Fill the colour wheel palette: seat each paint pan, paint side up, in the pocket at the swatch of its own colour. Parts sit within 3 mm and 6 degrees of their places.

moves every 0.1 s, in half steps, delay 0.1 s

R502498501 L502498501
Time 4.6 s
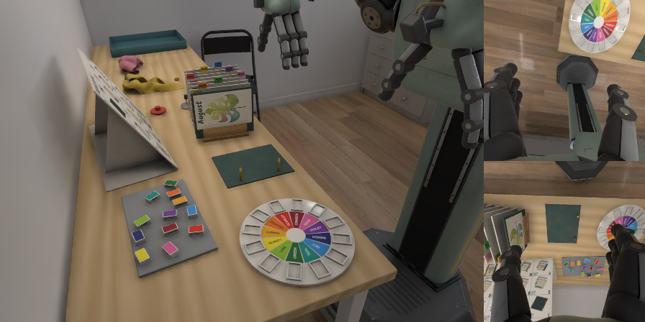C533 R520551443501600500544500410126t500425645i523574647m500574647r477574647e547469514 L564546354500600501455499589126t500576645i523426647m500426647r477426647e637469333

B501499504
B505496515
B511491530
B516487544
B520484555
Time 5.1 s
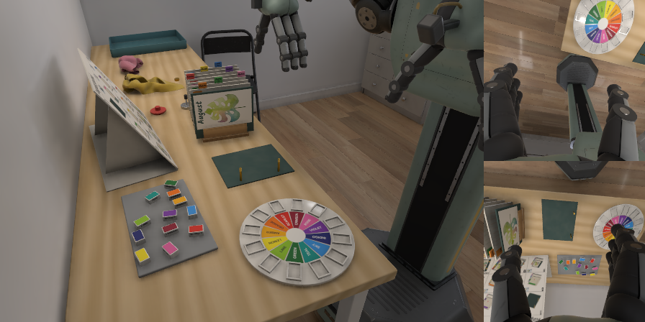C533 R517551437501600500550500413126t500425645i523574647m500574647r477574647e541469510 L566546350500600501450499586126t500576645i523426647m500426647r477426647e639469334

L499500502 B523482563
B526480569
B527479572
B526480571
B524481569
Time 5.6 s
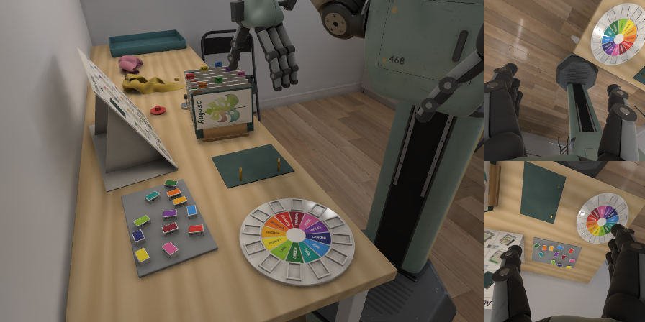C533 R505551405501600501572500430126t500425645i523574647m500574647r477574647e507469481 L577546336500600501428499569126t500576645i523426647m500426647r477426647e653469341

B522483561
B518486551
B514489539
B508493524
B504497510
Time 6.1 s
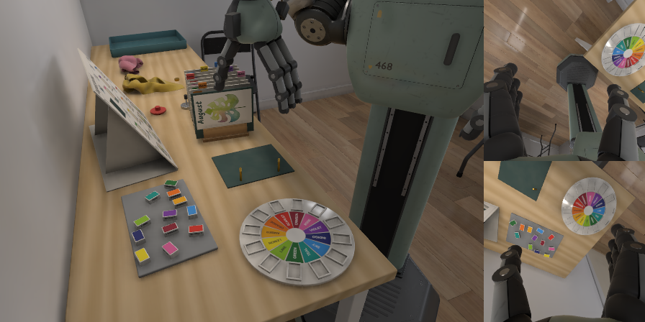C533 R503551385501600501582500443126t500425645i523574647m500574647r477574647e494469461 L585546328500600501417499556126t500576645i523426647m500426647r477426647e660469346

hold
hold
hold
hold
hold
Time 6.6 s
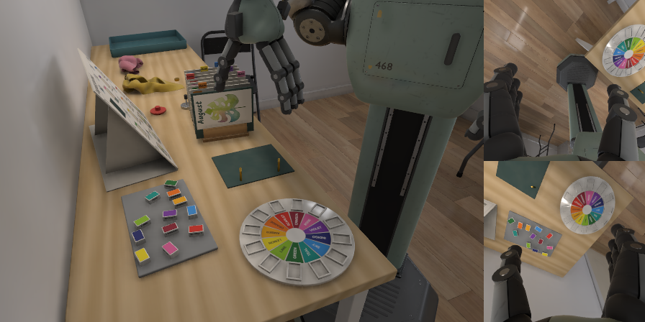C533 R504551384501600501583500444126t500425645i523574647m500574647r477574647e492469459 L586546328500600501417499556126t500576645i523426647m500426647r477426647e660469347

R501500502
hold
hold
hold
hold
Ri500505498r500505498
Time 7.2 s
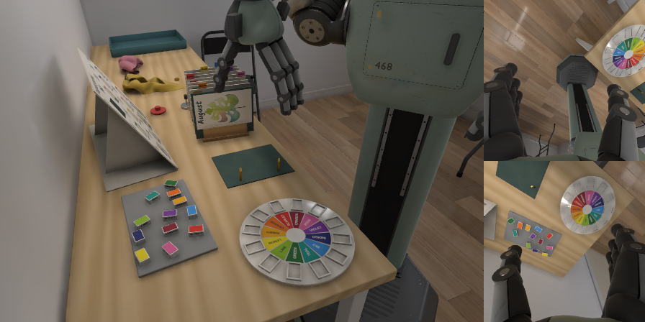C533 R504551384501600501583500444126t500425645i523574647m500574647r477574647e492469459 L586546328500600501417499556126t500576645i523426647m500426647r477426647e660469347

Ri500514493r500514493
Ri500523487r500523487
hold
Ri500513491r500513491
Ri500509493r500509493
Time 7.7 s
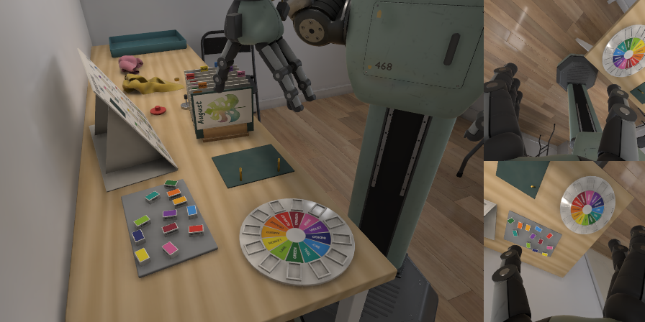C533 R504551384501600501583500444126t500425645i523595635m500574647r477595635e492469459 L586546328500600501417499556126t500576645i523426647m500426647r477426647e660469347

hold
hold
R490510507498498501500t500502500m500499500
R479524515498494501500t500505500m500495500
R467540524500492500500t500508500m500492500
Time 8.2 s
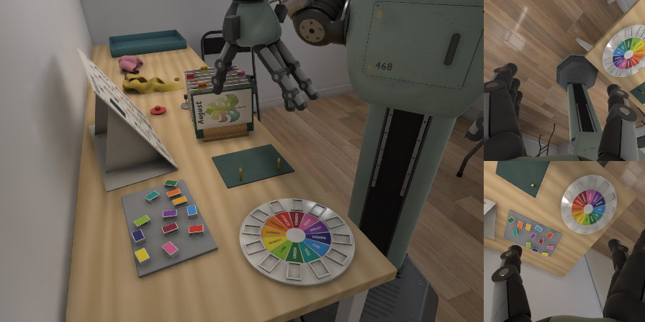C533 R502553385500600500583500445126t500426645i523603629m500573647r477603629e492470460 L586546328500600501417499556126t500576645i523426647m500426647r477426647e660469347

R456552527500490500500t500510500m500490500
R447564532500490500500t500510500m500490500e451548518
R441568535500490500500t500509500m500490500e450554521
R440568537498490501500t500507499m500489499
R442568536499490503500t500506499m500489499
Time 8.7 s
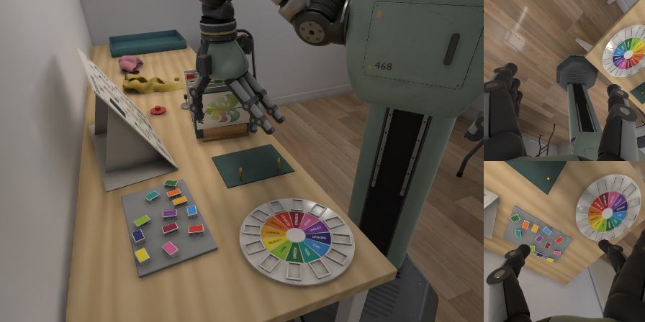C533 R487571394501600500589499454098t500440646i523603629m500556647r477603629e479483467 L586546328500600501417499556126t500576645i523426647m500426647r477426647e660469347

R442570536501490502500t500506500m500489500
R441570535501490502500t500507500m500490500e462560522
R440570535500488500500t500508500m500489500
R440570535500488500500t500509500m500489500
R441570535499490503500t500509500m500488500e474560524
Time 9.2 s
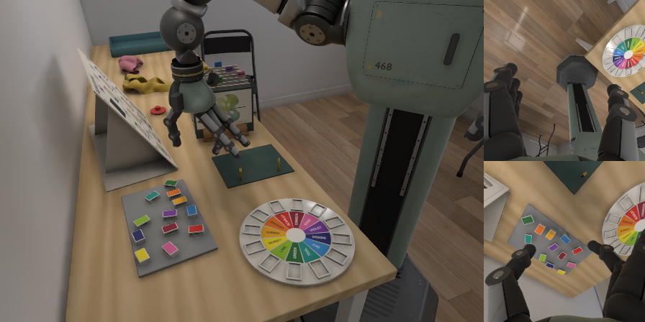C533 R472589402501600500593499462076t500448645i523603629m500541646r477603629e472495473 L586546328500600501417499556126t500576645i523426647m500426647r477426647e660469347

R444568535499490503500t500509500m500488500e475564526
R442568536501490502500t500509500m500495500e478564523
R441568535501490502500t500509500m500495500e481564521
R450558530498490501500t500509500e488554520
R461546525498490501500t500510500e493536513
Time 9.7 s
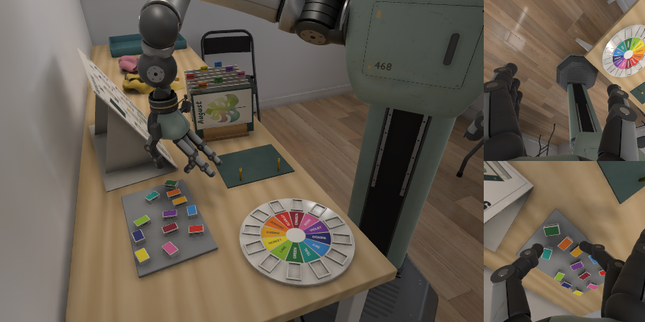C533 R456608412501600500596499471052t500460645i523603629m500529647r477603629e465512480 L586546328500600501417499556126t500576645i523426647m500426647r477426647e660469347

R474530515499492503500t500501500e496522505
R487516509501494502500t500507498i500499501m500489497r500499501e496516497
R497506504t500502499i500500499m500499500r500500499
Rt500505500m500502501
R503498501t500505499i500499500m500496499r500499500
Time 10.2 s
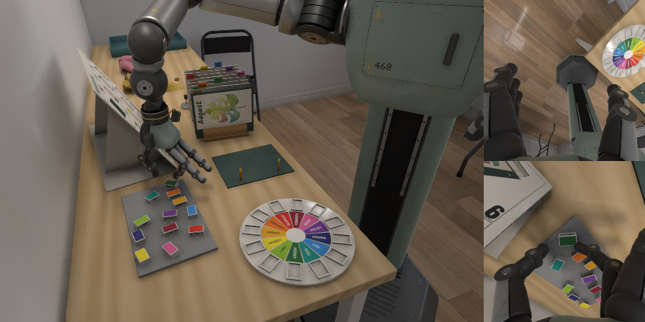C533 R451614415500600500597500477038t500468644i523601630m500523646r477601630e464519482 L586546328500600501417499556126t500576645i523426647m500426647r477426647e660469347

Rt500500501i500502498m500503500r500502498
Rt500500501m500502500
Rt500501500m500505501
R504496500t500502500
R506494499
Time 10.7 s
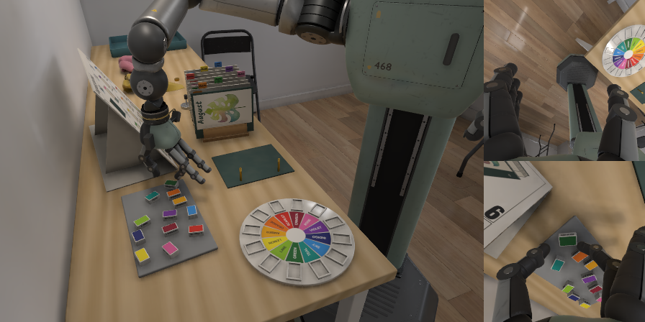C533 R451614415500600500597500477040t500470645i523599633m500527646r477599633e464519482 L586546328500600501417500556126t500576645i523426647m500426647r477426647e660469347

hold
Ri500504496r500504496
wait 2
R503500501
R504504500
R505508497500498500500
R505510497
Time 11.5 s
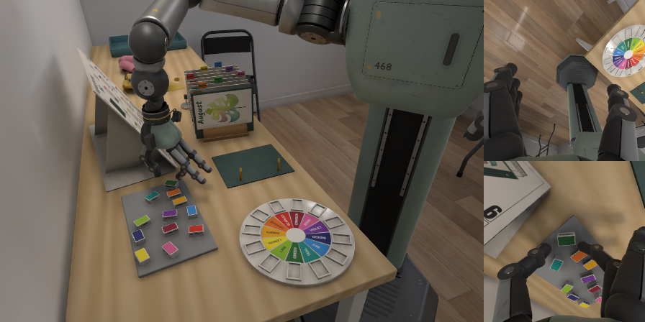C533 R451614415500600500597500477039t500471645i523599633m500527646r477599633e464519482 L586546328500600501417500556126t500576645i523426647m500426647r477426647e660469347

R504508498e497508495
R505508497e496514497
R504510498
R504510498
R503508501
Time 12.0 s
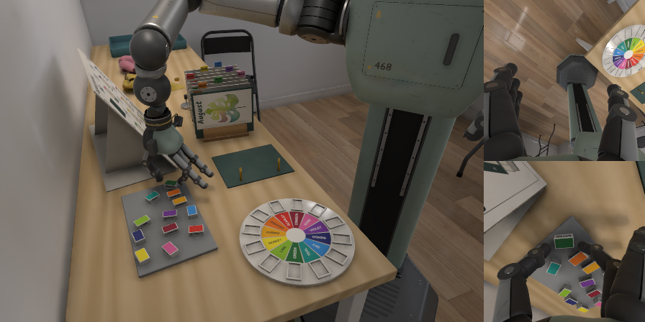C533 R452618414500600500597500477039t500471645i523599633m500527646r477599633e464521481 L586546328500600501417500556126t500576645i523426647m500426647r477426647e660469347

R503508501
R503510501
R503510501
R501508502
R501508502
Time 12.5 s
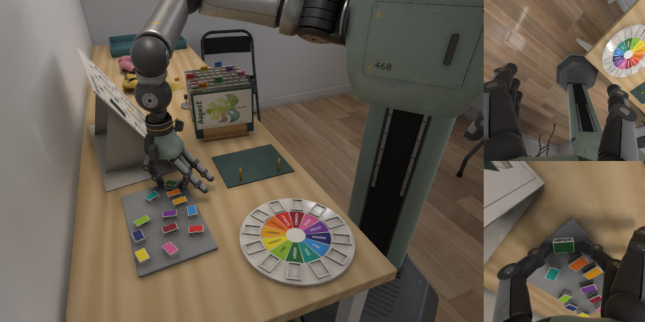C533 R452621414500600500597500478039t500471645i523599633m500527646r477599633e463522480 L586546328500600501417500556126t500576645i523426647m500426647r477426647e660469347

R503498501
hold
hold
hold
hold
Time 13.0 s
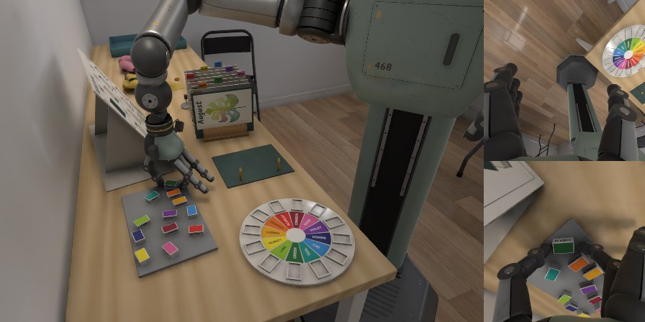C533 R452621414500600500597500478039t500471645i523599633m500528646r477599633e463522480 L586546328500600501417500556126t500576645i523426647m500426647r477426647e660469347

hold
R501496502t500503500m500498500
R500492504498498501500t500505500m500496500
Rm500496500
Rt500505500m500496500
Rt500505500m500496500
Rt500505500m500496500
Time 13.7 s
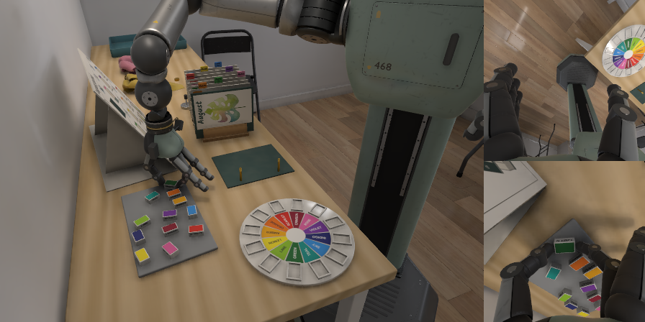C533 R452620414500600499598500478031t500476645i523599633m500524646r477599633e463522482 L586546329500600501417500556126t500576645i523426647m500426647r477426647e660469347

Rt500501500i500504497m500498500r500504497
R503496501t500504499i500502498m500493498r500502498
R503488501t500506498i500497502m500490497r500497502
R503476501500502500500i500494505r500494505
R509464495500512500500t500507498i500494505m500490497r500494505
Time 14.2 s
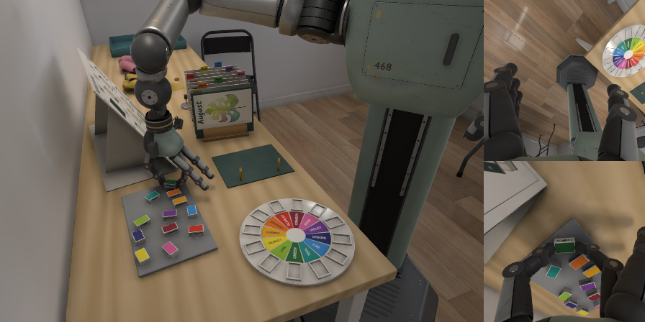C533 R452618414500600499598500478027t500478645i523597633m500522646r477597633e464522482 L586546328500600501417500556126t500576645i523426647m500426647r477426647e660469347

R518458486500522500500i500494505r500494505
R533466472500528500500i500493505r500493505
R546480458500532500500
R559492448500536500500e498478443
R564496440500536500500i500497502r500497502
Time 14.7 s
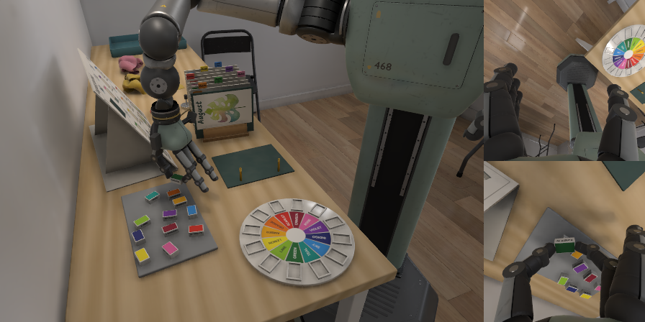C533 R459611407500600499590500456027t500478645i523590639m500522646r477590639e464519478 L586546329500600501417500556126t500576645i523426647m500426647r477426647e660469347

R567498439500536500500
R568498440499534498500
R568498440499536498500
R567498439499536498500e510486423
R567498439500536500500
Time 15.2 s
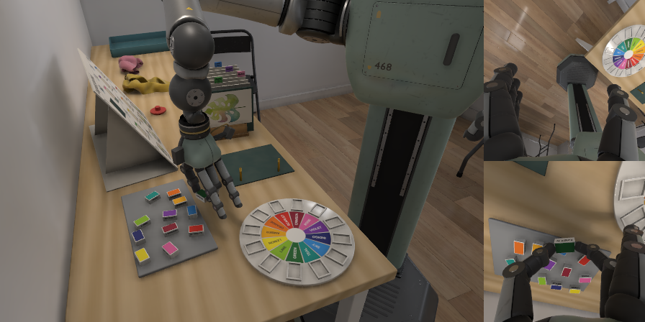C533 R477611390500600500570500429027t500478645i523587641m500522646r477587641e464515460 L586546328500600501417500556126t500576645i523426647m500426647r477426647e660469347

R566498439500536500500
R566498439499536498500
R566498439499536498500
R567498441500536500500e528498423
R567498441498536501500e534498422
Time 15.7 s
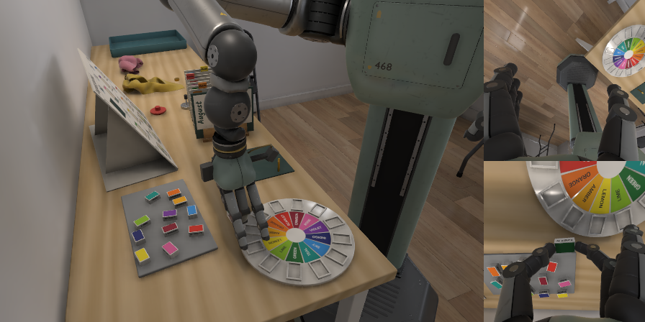C533 R496611372500600501539501408027t500478645i523587641m500522646r477587641e470513434 L586546328500600501417500556126t500576645i523426647m500426647r477426647e660469347

R566498439498534501500e536500425
R566498439499534498500e545488425
R564498440499536498500e550488427
R563500443498536501500e547502433
R556510451498536501500e540518441
